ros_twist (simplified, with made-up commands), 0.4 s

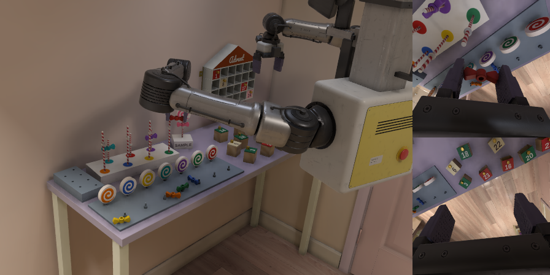R 544 -59 348, 0 0 -100, 0 -100 0, 94. L 534 334 202, 0 0 -100, -54 -84 0, 51. Base. Camera -728 986 764, 78 -48 -41, -50 -86 7

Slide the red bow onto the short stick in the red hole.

right_twist: {linear: {x: 0.000, y: 0.000, z: 0.000}, angular: {x: 0.00, y: 0.00, z: 0.00}}
right_gripper: {position: 0.094}
left_twist: {linear: {x: 0.099, y: 0.178, z: 0.055}, angular: {x: 0.01, y: -0.02, z: 0.69}}
left_gripper: {position: 0.047}
cmd_vel: {linear: {x: 0.000, y: 0.000}, angular: {z: 0.000}}
